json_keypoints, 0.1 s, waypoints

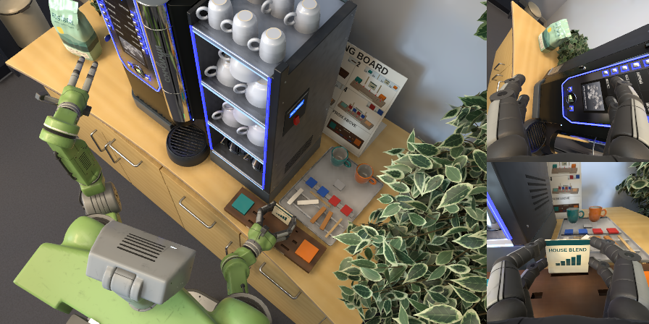R 492 -120 69, 97 -17 -19, -18 -98 -4, 64, tips 18 -40 146, 18 40 146, -18 40 146, -18 -40 146. L 443 524 440, 74 50 -44, 60 -20 78, 126, tips 18 74 147, 18 -74 147, -18 -74 147, -18 74 147. Base. Camera -19 -275 1493, 39 23 -89, 47 -88 -2
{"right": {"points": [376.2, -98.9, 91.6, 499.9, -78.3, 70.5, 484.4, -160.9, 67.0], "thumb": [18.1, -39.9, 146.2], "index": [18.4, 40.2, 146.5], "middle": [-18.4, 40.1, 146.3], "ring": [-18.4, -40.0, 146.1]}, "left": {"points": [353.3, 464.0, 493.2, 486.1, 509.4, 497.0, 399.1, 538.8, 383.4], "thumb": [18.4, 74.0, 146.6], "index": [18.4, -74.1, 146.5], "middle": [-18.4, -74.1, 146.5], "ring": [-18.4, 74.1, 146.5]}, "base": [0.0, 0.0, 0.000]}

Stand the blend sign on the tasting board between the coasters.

{"right": {"points": [375.3, -98.0, 86.6, 497.6, -84.8, 65.4, 485.0, -152.1, 61.9], "thumb": [18.1, -22.7, 143.2], "index": [18.4, 14.7, 141.5], "middle": [-18.4, 15.5, 141.4], "ring": [-18.4, -16.0, 141.1]}, "left": {"points": [353.1, 464.1, 493.2, 486.0, 509.5, 497.0, 398.9, 538.9, 383.5]}, "base": [0.0, 0.1, 0.000]}
